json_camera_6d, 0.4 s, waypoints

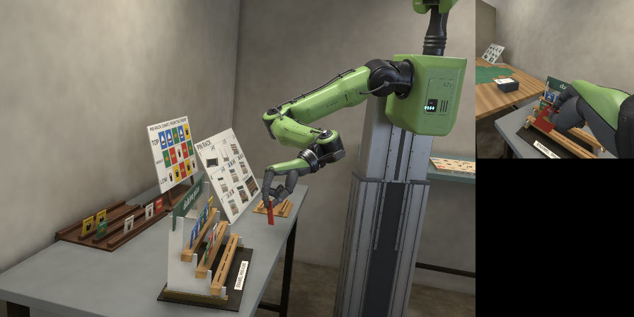R 84 112 1010, -32 93 -19, -93 -35 -15, 0, tips 20 49 120, 20 60 125, 5 35 76, -9 33 67. Base. Camera 552, 7 -97 -23
{"arm": {"position": [0.084, 0.112, 1.010], "rotation": [0.208, -0.131, -0.969, -0.926, -0.346, -0.152], "gripper": 0.000, "thumb": [0.020, 0.049, 0.120], "index": [0.020, 0.060, 0.125], "middle": [0.005, 0.035, 0.076], "ring": [-0.009, 0.033, 0.067]}, "base": [0.000, 0.000, 0.000]}

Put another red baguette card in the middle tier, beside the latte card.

{"arm": {"position": [-0.004, 0.135, 1.083], "rotation": [-0.046, 0.082, -0.996, -0.888, -0.459, 0.003], "gripper": 0.000, "thumb": [0.021, 0.055, 0.117], "index": [0.020, 0.052, 0.123], "middle": [0.005, 0.034, 0.077], "ring": [-0.009, 0.032, 0.067]}, "base": [0.000, 0.000, 0.001]}
